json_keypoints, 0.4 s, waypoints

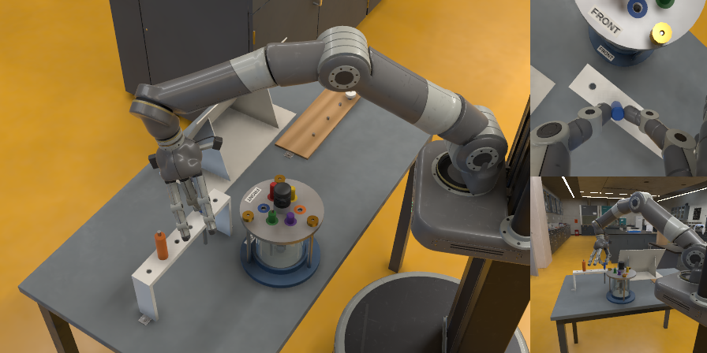R 650 152 203, -28 0 -96, -25 97 8, 12, tips 0 -20 175, 30 113 167, 0 15 177, -30 114 166. Base. Camera 291 1197 1431, 13 -67 -73, -98 -19 0
{"arm": {"points": [683.7, 151.7, 317.6, 653.6, 136.4, 201.4, 645.5, 167.4, 203.8], "thumb": [0.0, -20.3, 175.4], "index": [30.3, 112.9, 166.9], "middle": [0.0, 15.1, 177.2], "ring": [-30.3, 113.9, 165.6]}, "base": [0.0, 0.0, 0.000]}

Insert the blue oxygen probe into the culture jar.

{"arm": {"points": [683.4, 152.1, 403.8, 651.7, 142.2, 288.0, 646.6, 161.6, 289.5], "thumb": [0.0, -10.9, 171.9], "index": [30.3, 108.3, 170.0], "middle": [0.0, -1.0, 170.3], "ring": [-30.3, 100.8, 174.0]}, "base": [0.0, 0.0, -0.001]}
